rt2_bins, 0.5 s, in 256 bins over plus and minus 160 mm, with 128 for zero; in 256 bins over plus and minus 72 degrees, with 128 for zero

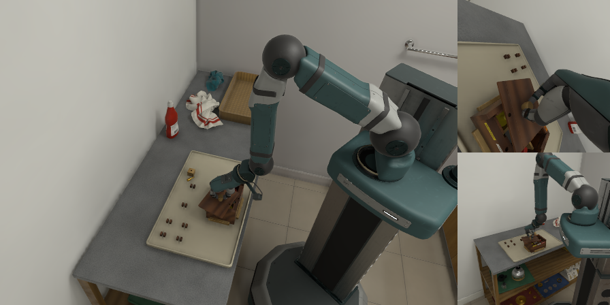R 300 -356 110, -14 -17 -97, 77 -64 0, 6, tips 16 31 124, 16 60 125, 7 45 64. Base. Camera 810 160 1047, -51 -49 -70, -74 67 6

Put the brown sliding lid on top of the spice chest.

0 128 130 128 103 147 160 255 128 128 128 128 128 128 128 128 128 128 128 128
